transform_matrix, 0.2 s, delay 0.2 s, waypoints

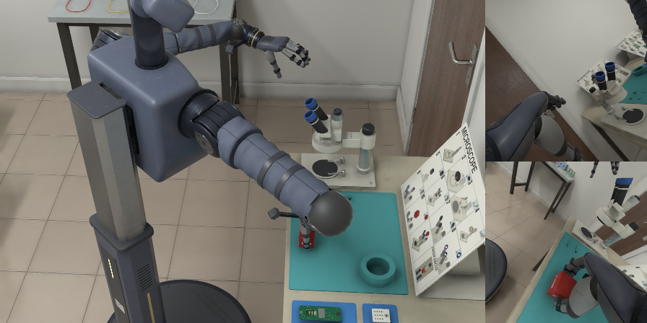R 289 -308 819, 0 0 -100, 75 66 0, 41, tips 15 17 124, 24 73 126, 6 74 126, -10 40 66, -22 39 60. L 629 108 1019, 22 -61 -76, -19 74 -65, 96, tips 15 12 123, 21 -106 124, 4 -106 125, -13 -107 122, -28 -104 102. Base. Camera -678 -1184 2255, 48 57 -66, 75 -66 -3
right matrix: -0.660 0.752 0.002 0.289 0.752 0.660 0.000 -0.308 -0.001 0.001 -1.000 0.819; gripper: 0.041; thumb: 0.015 0.017 0.124; index: 0.024 0.073 0.126; middle: 0.006 0.074 0.126; ring: -0.010 0.040 0.066; little: -0.022 0.039 0.060
left matrix: -0.956 -0.195 0.221 0.629 -0.291 0.738 -0.609 0.108 -0.045 -0.646 -0.762 1.019; gripper: 0.096; thumb: 0.015 0.012 0.123; index: 0.021 -0.106 0.124; middle: 0.004 -0.106 0.125; ring: -0.013 -0.107 0.122; little: -0.028 -0.104 0.102
base: 0.000 0.000 0.000

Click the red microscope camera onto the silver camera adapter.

right matrix: -0.649 0.761 0.002 0.289 0.761 0.649 0.000 -0.308 -0.001 0.002 -1.000 0.818; gripper: 0.024; thumb: 0.019 0.061 0.108; index: 0.021 0.052 0.119; middle: 0.005 0.053 0.118; ring: -0.010 0.040 0.061; little: -0.020 0.039 0.056
left matrix: -0.956 -0.195 0.221 0.629 -0.291 0.738 -0.608 0.108 -0.045 -0.646 -0.762 1.019
